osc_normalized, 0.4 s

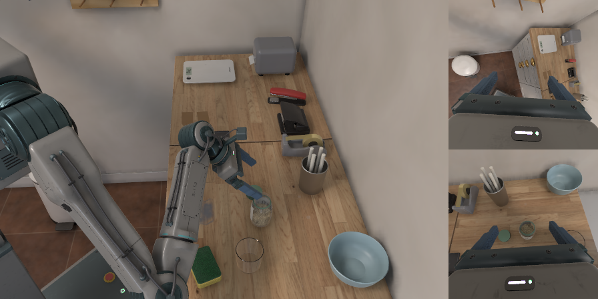R 464 -472 171, 48 -49 -73, -70 -72 1, 110. L 434 382 450, 55 -11 -83, 41 -83 38, 110. Camera -119 -892 957, 54 48 -69, 67 -75 0

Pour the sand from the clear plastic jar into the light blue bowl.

[-0.144, 0.090, -0.170, 0.042, 0.017, -0.087, -1.00, -0.001, 0.002, 0.000, 0.000, 0.000, 0.000, -1.00]
